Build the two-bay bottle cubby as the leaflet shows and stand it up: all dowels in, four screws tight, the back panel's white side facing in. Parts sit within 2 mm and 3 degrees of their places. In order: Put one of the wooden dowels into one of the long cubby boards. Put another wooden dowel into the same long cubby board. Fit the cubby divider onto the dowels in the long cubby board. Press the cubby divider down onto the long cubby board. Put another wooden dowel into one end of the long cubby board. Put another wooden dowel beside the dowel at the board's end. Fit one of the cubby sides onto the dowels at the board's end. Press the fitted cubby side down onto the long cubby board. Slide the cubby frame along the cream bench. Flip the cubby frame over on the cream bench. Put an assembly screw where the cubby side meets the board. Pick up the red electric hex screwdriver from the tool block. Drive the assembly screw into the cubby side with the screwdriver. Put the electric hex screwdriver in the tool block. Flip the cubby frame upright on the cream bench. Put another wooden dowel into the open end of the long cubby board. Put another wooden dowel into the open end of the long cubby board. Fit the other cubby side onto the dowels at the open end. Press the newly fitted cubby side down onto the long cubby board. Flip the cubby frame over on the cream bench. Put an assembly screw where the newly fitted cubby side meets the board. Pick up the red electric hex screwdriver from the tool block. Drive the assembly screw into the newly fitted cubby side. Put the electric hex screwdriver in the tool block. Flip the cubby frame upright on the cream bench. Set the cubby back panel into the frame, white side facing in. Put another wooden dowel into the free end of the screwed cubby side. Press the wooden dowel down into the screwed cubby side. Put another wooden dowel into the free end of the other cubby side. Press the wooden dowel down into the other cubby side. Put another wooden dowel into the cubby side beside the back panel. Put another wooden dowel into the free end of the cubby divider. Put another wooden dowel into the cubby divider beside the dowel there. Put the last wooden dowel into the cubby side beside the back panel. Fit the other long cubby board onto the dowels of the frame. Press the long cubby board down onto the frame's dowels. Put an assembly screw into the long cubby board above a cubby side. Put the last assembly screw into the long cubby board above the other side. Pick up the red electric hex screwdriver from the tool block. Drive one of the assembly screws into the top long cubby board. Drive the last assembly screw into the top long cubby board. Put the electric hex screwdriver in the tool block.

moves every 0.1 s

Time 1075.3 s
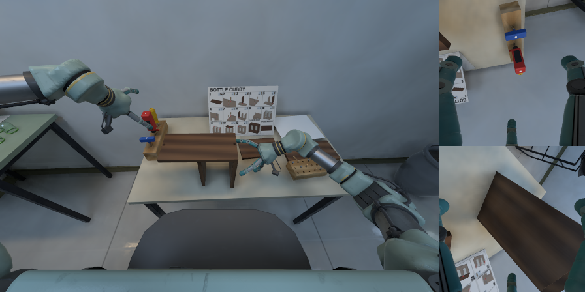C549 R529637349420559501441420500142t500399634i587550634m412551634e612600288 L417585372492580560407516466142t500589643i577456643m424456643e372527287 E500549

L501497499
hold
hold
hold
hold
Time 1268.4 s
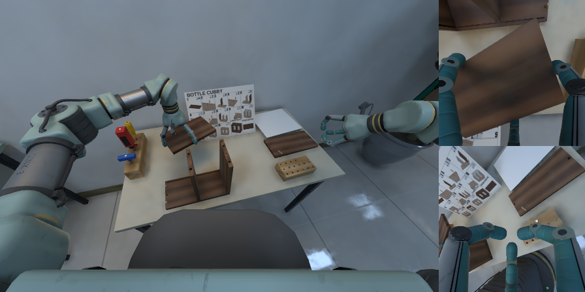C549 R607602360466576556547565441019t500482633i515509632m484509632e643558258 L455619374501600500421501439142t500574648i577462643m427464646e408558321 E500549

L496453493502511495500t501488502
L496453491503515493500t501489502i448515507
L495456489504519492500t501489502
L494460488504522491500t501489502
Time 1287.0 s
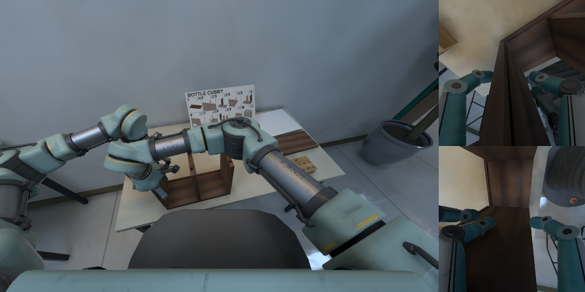C549 R443628316496599516472514405064t500460647i535520647m466520646e515566318 L437628331504599485597500524063t500539646i534480646m466480647e380573297 E500549

R501518499 L501518498
R501520500 L500520498
R501522501 L499522498
R501522501 L499523497
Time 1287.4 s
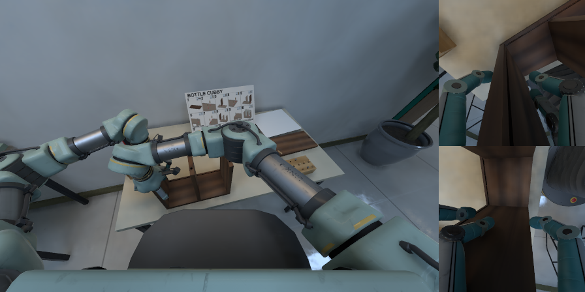C549 R442631317495599515472513405064t500460647i535520647m466520646e514569319 L437631333505599488597499524063t500539646i534480646m466480647e379575297 E500549

R502523501 L499523497
R502524501 L499523496
R502524502 L499524496
L499523495
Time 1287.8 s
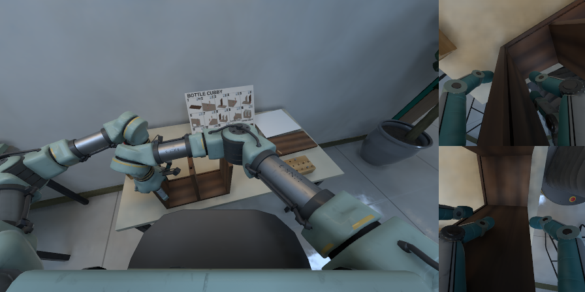C549 R442632317494599513472511405064t500460647i535520647m466520646e514570319 L436633335505599490597498524063t500539646i534480646m466480647e378576297 E500549

R502523502503501498500
hold
hold
hold
R502512503 L499511494
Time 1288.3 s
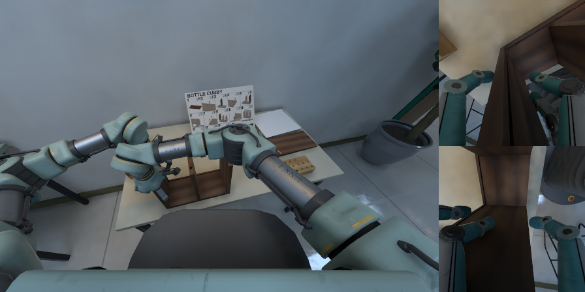C549 R442632317494599512472510405064t500460647i535520647m466520646e514570319 L436633335505600491597497524063t500539646i534480646m466480647e378577297 E500549

R502500503 L499499494
R502484503 L499484494
R502466502 L499467495e501483508
R502445500 L500446496e499472509
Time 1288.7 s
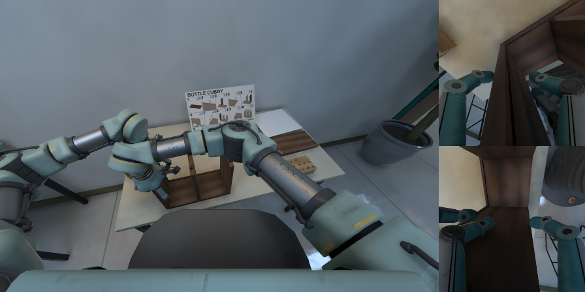C549 R443629317496599514471512405064t500460647i535520647m466520646e515566318 L437629332504599486597499524063t500539646i534480646m466480647e380574296 E500549

R502430496t500496500i504502500m496502500 L502430496t500505500i504498500m496497500e499465510
R504427495501499501500t500487500i511506500m489506500 L502426497499499500500t500513500i511493500m489493500
R505431497501498501500t500479500i518510500m482510500 L500431499499497500500t500521500i518490500m482489500
R510441500500496503500t500475500i522513500m478513500 L494444505499493499500t500525500i522487500m478487500
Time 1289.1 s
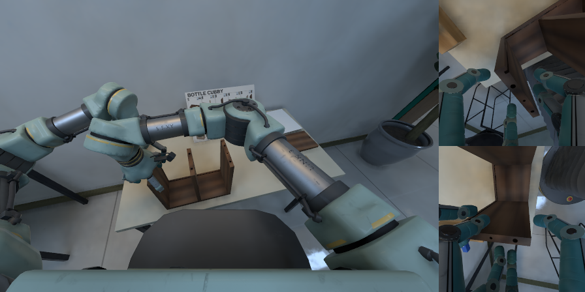C549 R444608316495599516472514405086t500448647i544525647m456525647e516552320 L437608332504599485597500525085t500552646i544475647m457475647e379563299 E500549

R515451502499493504500t500477500i524514500m476514500e521476509 L489457509500488498500t500526500i524486500m476487500
R522460504499490507500t500477499i524514497m476514497 L484469512500483498500t500524498i524486497m476486497
R528464506499487509500t500473492i523514492m476514492 L481477513500479497500t500524494i524486492m476487492
R534467508500485511500t500474487i521512487m479513487 L480484513500476497500t500524488i522488487m478487487
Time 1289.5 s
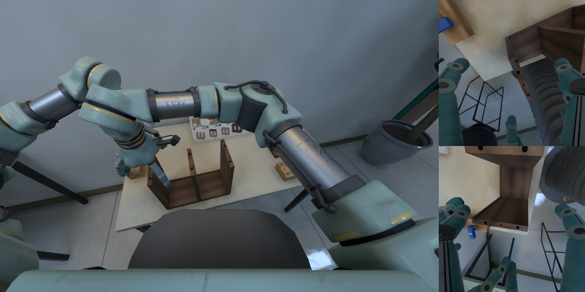C549 R449594317488598514480512403142t500417645i573542645m427542645e525545323 L433597335509599486592497539142t500583645i573458645m427458645e378556298 E500549

R538469509500483512500 L480488512500475497500t500518489
R539472510501482513500t500490493 L481492510499475497500i508495493m492495493
R540476511501482514500t500497498 L482494509499475496500t500504497
R539478511502482514500 L482497508499476496500t500500499
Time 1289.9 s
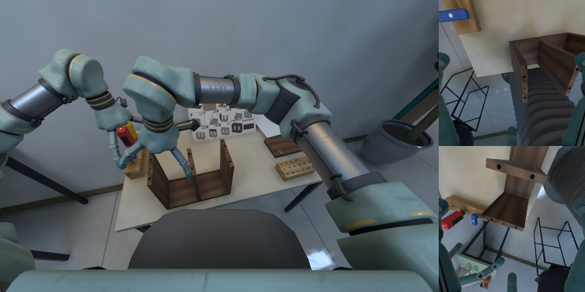C549 R460585320472595511497511401142t500398634i587550634m413551634e543545328 L426594339516598488578495563142t500602634i587450634m413450635e374557294 E500549

R540480511502481514500t500501500m499500500 L483498507499476496500
R540481512503481515500 L484499506498476496500
R541483512504481516500 L484499505497475495500e495511491
R541485512505482516500 L485500505497475495500
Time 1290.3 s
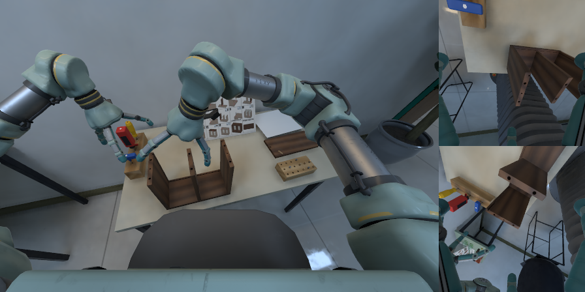C549 R472579324455589507515515402142t500399634i587550634m412551634e563551328 L421593342524597492558493581142t500600634i587449634m413449634e372559290 E500549

R540486512506482516500 L486501504496476495500
R539488512507483516500 L487501503496476495500
R538489512507483517500 L487502502496476495500
R539491512508483517500 L488502501495476495500
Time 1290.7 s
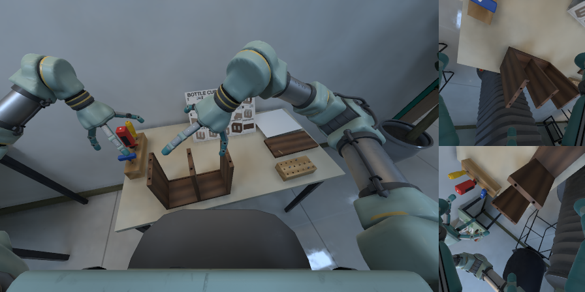C549 R483575328439579503530526408142t500399634i587550634m412551634e582559324 L416594343531595495534494594142t500600634i587449634m413449634e370562287 E500549

R539491512508483517500 L489503500495476494500
R538493512509484517500 L489503499494476494500
R537494512509485518500 L490504498494476494500
R536496512510486518500 L490504498493477494500
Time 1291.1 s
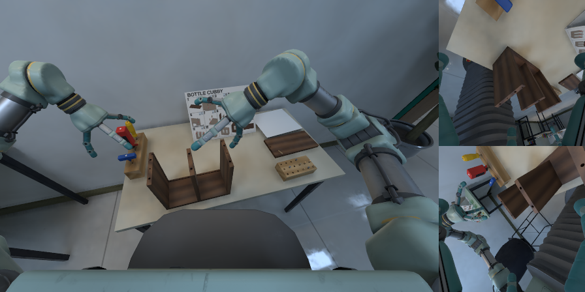C549 R494572332426567497540541418142t500399634i587550634m412551634e597568316 L413595344538593498508499600142t500600634i587449634m413449634e368565283 E500549

R536497512511486519500 L492504497493477493500
R535498511512487519500 L492505497493477493500
R534500511512488519500 L493505496492477493500e498514489
R533501511512489519500e518530475 L493506495492477493500
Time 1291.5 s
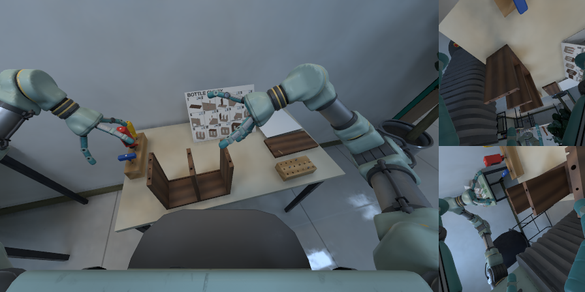C549 R505571335414551493541558430142t500399634i587550634m412551634e606577308 L410597343545589501484507598142t500600634i587449634m413449634e366568279 E500549

R533503511513489519500e514529476 L494506494491478493500
R532505511513490519500 L495507493491478492500
R531507510513491519500 L496507493491478492500
R528508510514492519500 L497508491490478492500
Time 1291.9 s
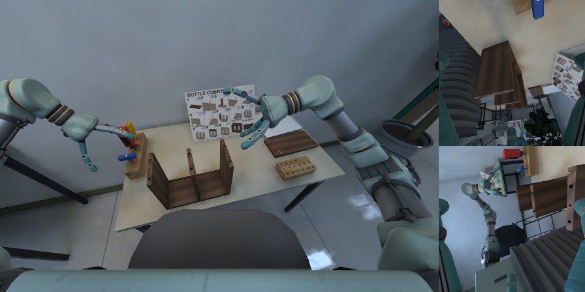C549 R514572339407534488535575443142t500399634i587550634m412551634e611586300 L408599342552586504461519590142t500600634i587449634m413449634e365572274 E500549

R527510509514492519500 L498508491490479492500
R526513509514493520500 L498509490489479492500
R525516509514493521500 L499509490489479492500
R522520509514495521500 L500510489488479491500
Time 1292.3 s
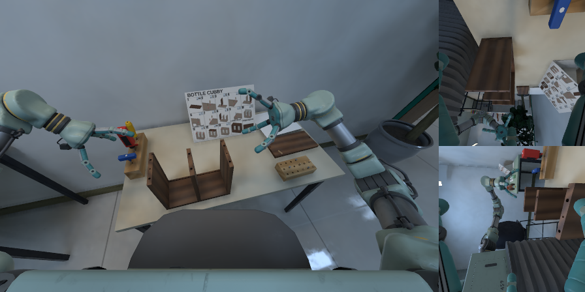C549 R522576342403516484521588458142t500399634i587550634m412551634e611594294 L407602340557582507444533576142t500600634i587449634m413449634e364576269 E500549

R519523508514496520500 L501511488488480491500
R516527507514497520500 L502512487488480491500
R513531506514497520500 L503513486488480491500
R509537505514498519500 L504513486488481491500e502519482
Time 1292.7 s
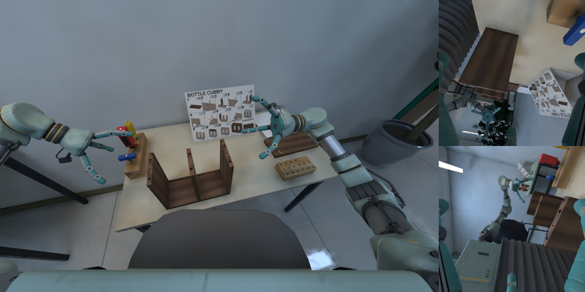C549 R528583345402497481503596473142t500399634i587550634m412551634e608602291 L408606336563577510433548557142t500600634i587449634m413449634e363579262 E500549

R504542503513498518500 L505515485487481490500
R497548501512499517500 L507516485487482490500
R492551499510500515500 L509519484486481490500
R487550498508500512500 L511520483486482490500
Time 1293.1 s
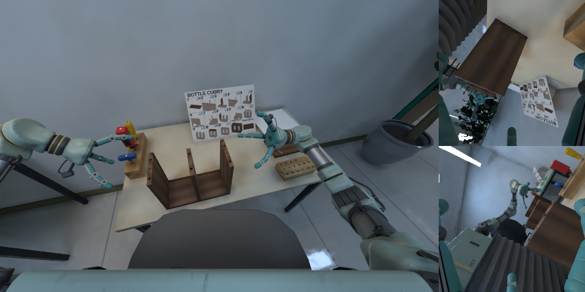C549 R528597346404481478484598486142t500399634i587550634m412551634e600610290 L409611332569571513429562535142t500600634i587449634m413449634e364586256 E500549

R484548496506501509500 L513522482486482490500
R478552494505500507500 L515525482486483490500
R474556493504501505500 L517528482486484490500
R473554493503500504500 L521532484487485490500
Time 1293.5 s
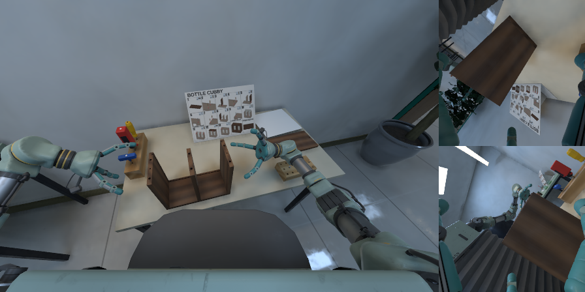C549 R522614345406474478475597492142t500399634i587550634m412551634e591615290 L414619327573566516432573511142t500600634i587449634m413449634e367594248 E500549

R477544494 L524536485487486491500
R485528495 L528540488489488492500
L530543491491491494500e526536489
R498504497501500500500 L529541494493493495500
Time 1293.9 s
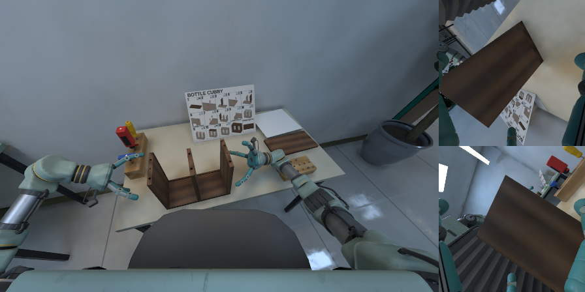C549 R516625344407472477473596493142t500399634i587550634m412551634e584618292 L422631323577561518439579492142t500600634i587449634m413449634e373605243 E500549

L526537496495495497500
L518525498497497498500
hold
hold
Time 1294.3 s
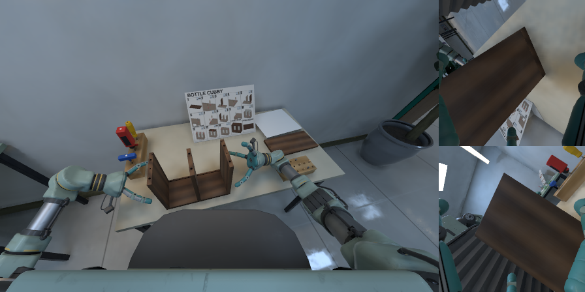C549 R516626344407472477473596494142t500399634i587550634m412551634e583618292 L428641323578560519442580486142t500600634i587449634m413449634e379612241 E500549

hold
hold
R501499499
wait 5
L500498499
hold
hold
R495503498 L506503501
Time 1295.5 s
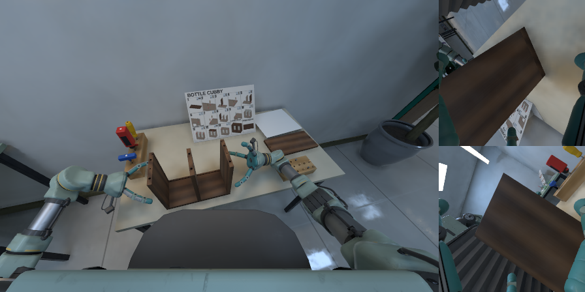C549 R516626344407472477473596494142t500399634i587550634m412551634e583618292 L428641323578560519442580486142t500600634i587449634m413449634e379612241 E500549

R489507498499500500500 L512508503
R485511497 L517512504
R485512496t500503503i497499502m503498502 L517513504t500498503i497502503m503502503
R489509496t500504502i494497504m505497503 L513508502t500498501i494504504m506504504
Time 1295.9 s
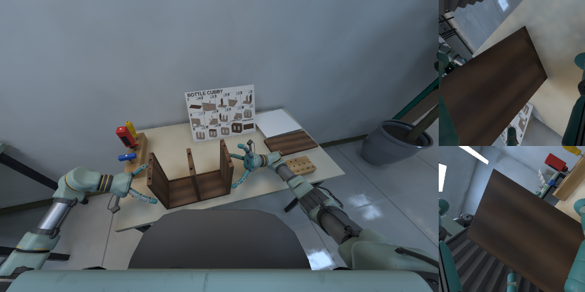C549 R512629344407472477473596493142t500400634i587550635m413550635e580619293 L432645324578560519442580486142t500600634i587450634m413450634e381615242 E500549

R495506497t500513507i481489511m517490510 L507502501t500488506i481511510m519511510
R500503498t500505504i497498503m504498504 L503497499t500495504i496502504m504502504
R502502499t500501501i500500501m501499502 L501495499t500494505i500500501m500500501
R502502499t500499501i506504497m495503497 L500494499t500501500i497501502m502501502
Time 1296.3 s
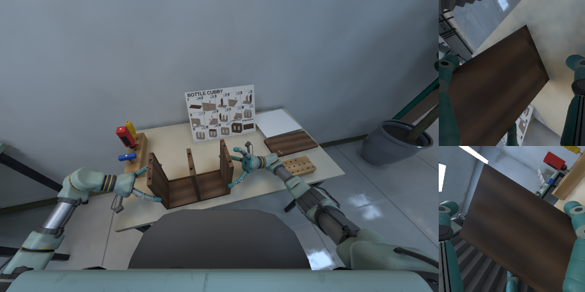C549 R511631343407472477473596493142t500407640i580546640m420546640e579619293 L433645324578560519442580486142t500593640i580454640m420454640e382615243 E500549

R502502499t500502502 L501494499t500486506i477513509m523513509
R502502499t500503503i503502498 Lt500473508i459523510m541523510
R501502499t500505504 L502496499t500468508i453526508m547526507
R500502499t500505503 L502497499t500473504i449525505m551525505
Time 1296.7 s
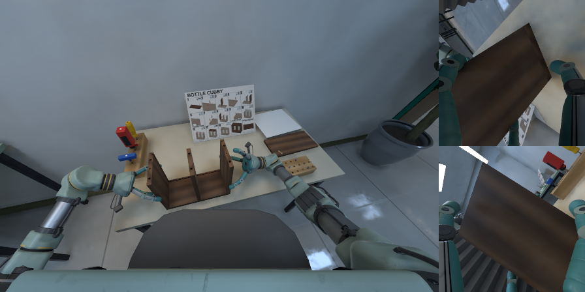C549 R511632343407472477473596493142t500410642i583548638m417548638e578618294 L434644324578559519442581486141t500568648i575464643m425464644e381615243 E500549

R499502498t500509505 Lt500490501i456518506m544518506
Rt500505501i493496504m506497503 L500500499t500492501i449520504m551519504
R499501498t500513504i479488510m520489510 L500500499t500497501i450518504
R500501498t500502501i493496505m506497505 L501500499t500505500i460512506m540512506
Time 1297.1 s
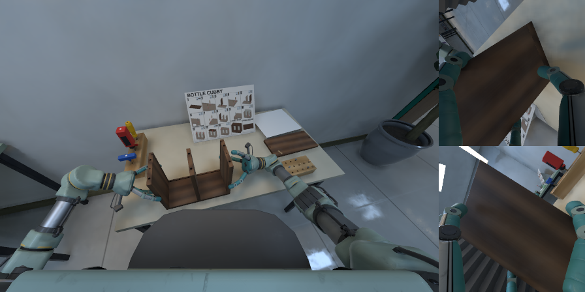C549 R510633343407472477473596493142t500419646i578545641m422545641e577618294 L434643325578559519443581486128t500554650i575469644m425469644e381615244 E500549

R500502499t500503500i504502498m497502499 L501500499t500515499i470505507m530505507
R499501499t500501499m495505496 L501499499t500501500i454514505m546514505
Lt500487500i443520502m556520502
Rt500503500 L502498499t500482500i442521502m558521501
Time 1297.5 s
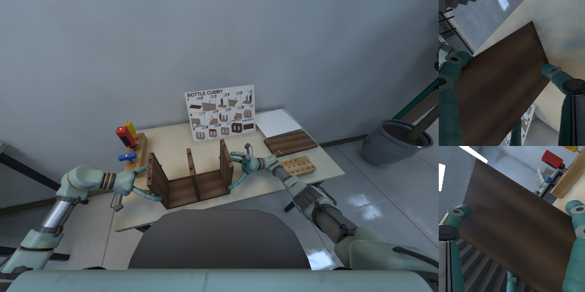C549 R510634343407472477473596493142t500423647i581546640m419547639e576618295 L435642325578559519442581486129t500557650i575470644m425470645e382615244 E500549

R500497499t500503500 L501497499
R500495498t500502500m499500500 L500496499t500496500i442518501
R500493498t500499500m499500500 L500495499m558517501
R500493498
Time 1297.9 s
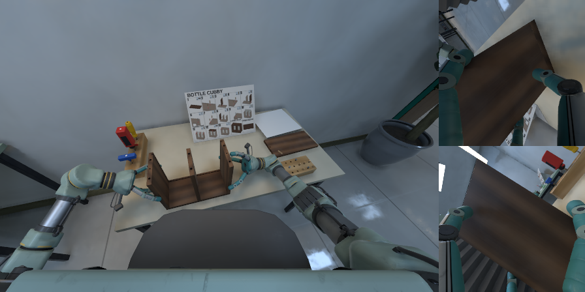C549 R510633343407472477473596493142t500425646i582547639m417548638e577618294 L435641325578559519442580486120t500546650i575475645m426475645e381615244 E500549

Rt500498500
Li441514501
Rt500495500i491495505m510494506
Rt500510503i474485510m526485511
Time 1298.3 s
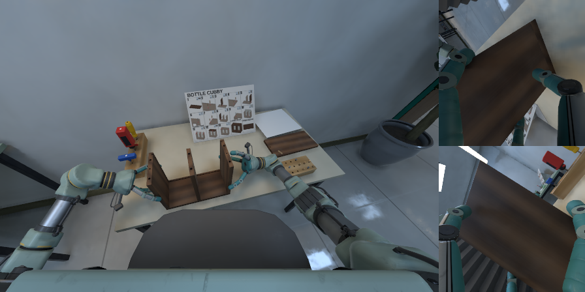C549 R510632343407472477473596493142t500422646i580546640m418547639e577619294 L435641325578560519442580486119t500546650i575477645m425477645e381615244 E500549

Rt500497500i495497504m506497504
Rt500502499i503503498m497503498
hold
Rt500502499i502503498
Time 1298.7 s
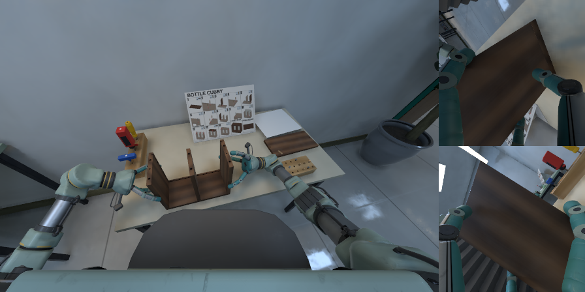C549 R510632343407472477473596493142t500424647i579545641m420546640e578619293 L435641325578560519442580486119t500546650i575477645m425477645e381615244 E500549

Rt500503500
R500498499t500508500 L499497499
R500494499499500500500t500508500 L499493499498500500500
R500488499497500499500 L498487498496500500500
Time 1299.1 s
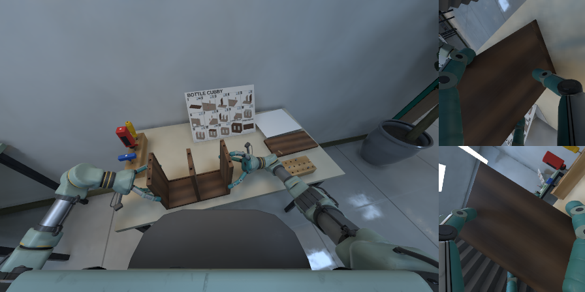C549 R510632343407472477473596492142t500432646i580546640m419547640e578619293 L435640325578560518442580485118t500546650i575479645m425478645e381614244 E500549

R500480500493500498500t500503500 L498479499493500499500
R501473501489501498500t500501500 L499471499489500497500i442510500
R501469501484501497500t500501500 L500466498484500495500i442508500
R501468502480501496500t500501500 L501465498480500494500e492487528
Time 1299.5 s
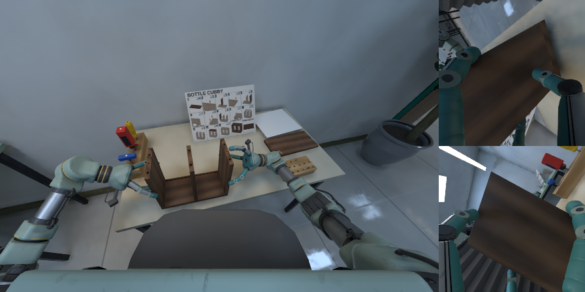C549 R510624344406472481476595481142t500435647i581547640m419547640e582620290 L435633324579559512444579476117t500546650i572485646m423479644e379611248 E500549

R501471502478500496500t500502500 L501468497477500493500
R501476503477500496500 L501473498476500492500i443506499
R501484503476501497500t500504503i481489509m517490508 L501481497475500492500
R501492502476501497500t500521503i459477512m539477511e502506489 L501488498475500491500
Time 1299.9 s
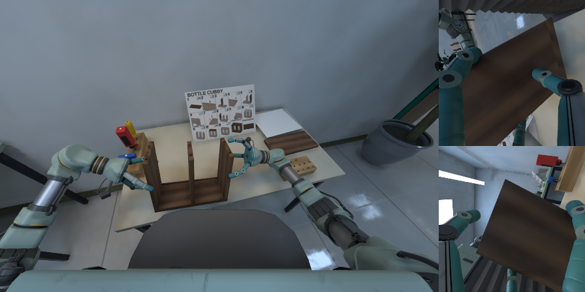C549 R510618345404473489480588458142t500438648i579544641m425543643e586621286 L435625324584555499450575457117t500546650i571486646m422479644e377608255 E500549

R501498501475501497500t500537498i441466507m557467505 L501494498475500491500
R501498502476502498500i442469504m555471502 L502496498475500491500
R501499502476502498500i441473503m554475501 L502497498476499491500
R501500501476502498500t500518497i441476503m553477500 L502496498476499491500
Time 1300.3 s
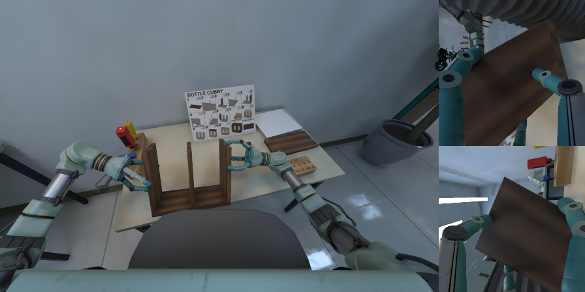C549 R510618347404473498481575436123t500455649i578535643m428533645e587624281 L435625323588545487457565438117t500546650i571486646m422480643e378607260 E500549

R501500501476502497500 L502497498476498491500
R501500501476502497500t500518496m554478500 L502497498476498491500
R501500501476503497500 L502497497476498491500
R501501500475503498500 L502497497476498491500
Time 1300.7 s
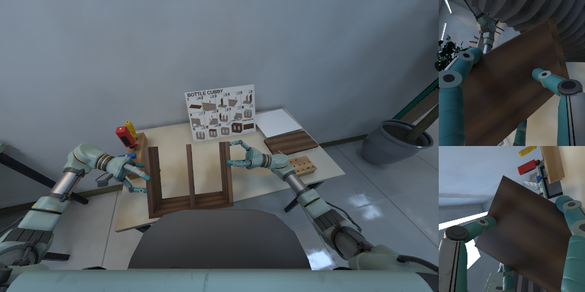C549 R510619348403478507481557420113t500467647i579529643m429528646e590625277 L436625323592533479464551422117t500546650i571486646m422480643e380607264 E500549

R502501500475504498500t500511498m553480500 L502497497476497492500
R502502499475504497500t500501501i440483503 L502496497476497492500e511508509
R502501500476505497500m553484499 L502496498476497492500
R503501499476505497500 L502496498476497492500
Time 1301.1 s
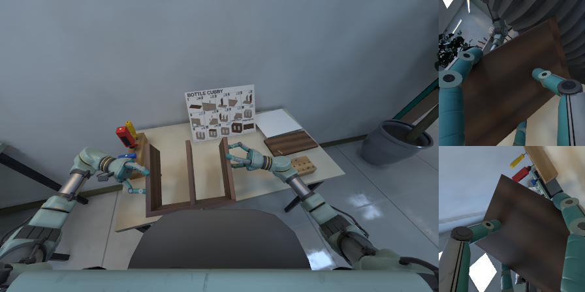C549 R510621348403484517479535409109t500471647i579526643m429525646e593625273 L436624322595520476470533410117t500546650i570487646m421479643e382610266 E500549

R503501499475506497500t500500499 L502497498476496492500
R503501499475506496500t500501499 L502497497476496492500
R503501499475506496500 L502497497476496492500
R503501498475506495500 L502496497476496492500
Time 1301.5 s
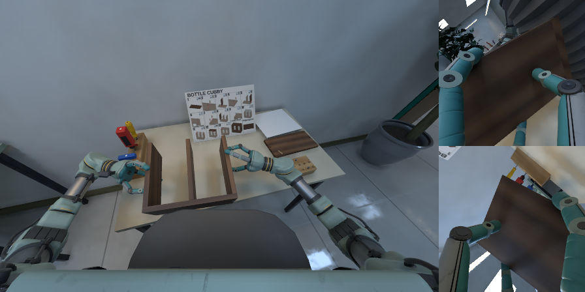C549 R511623349404494526474512404108t500472646i579524643m430525646e598624270 L437624322597507476475511404117t500546650i570487646m421479643e385612266 E500549

R503501498475506495500t500499500i439486502m553485499 L502496498476495493500
R503500497476506495500 L502495498475495493500
R503500497476506494500 L502495498475495494500
R503500497476506494500 L502495498475496494500
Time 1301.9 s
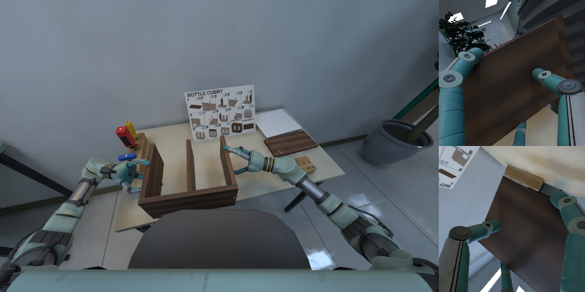C549 R511624348405507531468489406108t500471646i579522643m430524646e605619271 L437623322598495481480488403117t500546650i570487646m421478643e387615264 E500549

R503500497475506493500 L502496498475496494500
R503500497475506493500t500501500 L502496498475496494500e513514491
R503499497475505493500 L501496499475496494500e513514490
R504499497476505492500 L502496499475496495500e514515489
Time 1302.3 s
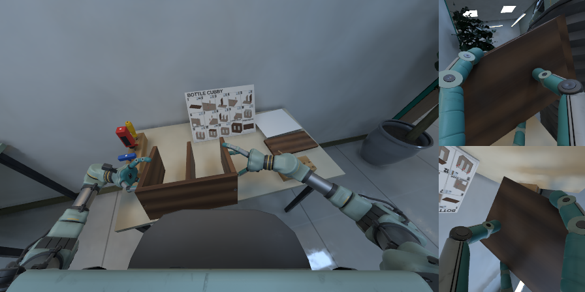C549 R511625348408523533461469413106t500472646i579520643m430523646e613609276 L437622322598485487482464408117t500546649i570487646m421477643e390619261 E500549

R504498496476505492500 L501495499475496495500m562513503
R504498496477505492500 L502495499477496496500e506508488
R503498496478504493500i439491502 L502495499479496496500e483489489
R502498497481504494500 L501496500481496497500e463470492
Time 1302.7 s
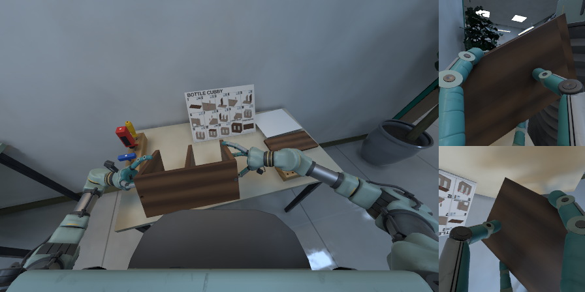C549 R512626347412538530454454424106t500472646i578519644m429522646e617599283 L438620322597478493481444419117t500546649i570487646m421477643e391621258 E500549

R502498497482503494500 L500497500482496498500e454458496
R501497497481503493500 L500497500481496498500e454452502
R502497497479503493500 L500497500478495498500e459451506
R502496497477504492500 L500497501476495498500e465451510
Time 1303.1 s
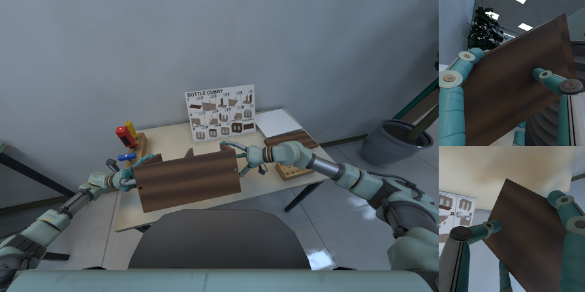C549 R513627347416549524448444435106t500472646i578518644m429521646e617594287 L438620323596474499480430432117t500546649i570487646m421477643e378607258 E500549

R502496496476504492500 L500498501475495499500e471453513
R501495497476503492500 L500498501475496499500e476455516
R501495496476503492500 L500499501475496499500e480457518
R501495497476502493500 L499499501475497499500e484460519
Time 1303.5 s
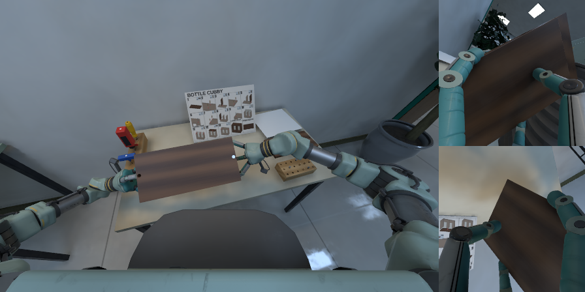C549 R514628345422562512441435451105t500472646i577518644m428520646e615589294 L438619324595470507477415452117t500547649i570487646m421477643e370594264 E500549

R501496497476502493500i440492501 L499500500475497500500e487461520
R501504498476502493500 L499508500475497500500e494472521
R501515497476502493500 L500519500475498500500e500483520
R501524497477502494500 L500529500477498501500e506496519
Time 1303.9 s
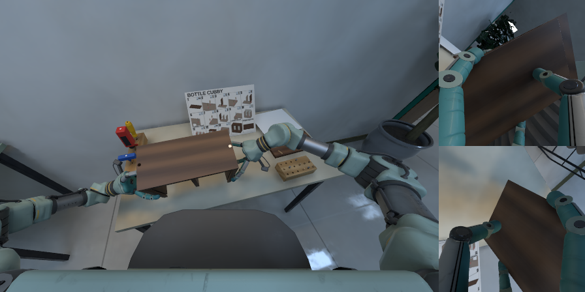C549 R514631344428569495435431469105t500472646i577518644m428520646e611585300 L438622324593468517472407475117t500546649i570487646m421477643e369586271 E500549

R501529498480502495500 L501534500480499501500e510504518
R501528498484502497500 L501533499484500502500e511506515
R501525498488502498500 L502530498488500503500e512508516
R502520498 L502524498492500504500e510506513
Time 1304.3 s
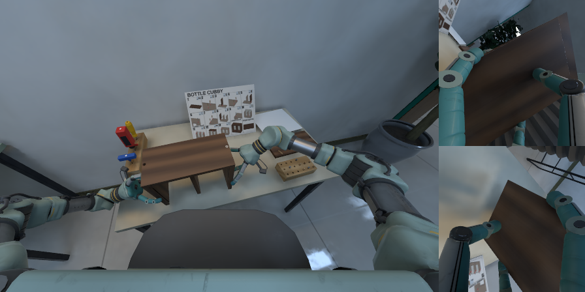C549 R514641343431570483432429480105t500472646i577518644m428519646e605588303 L437632325592468522469405491117t500546649i570487646m421476643e373590276 E500549

R502514499 L502518498e508503511
R502507499498503500500 L502511498
hold
hold
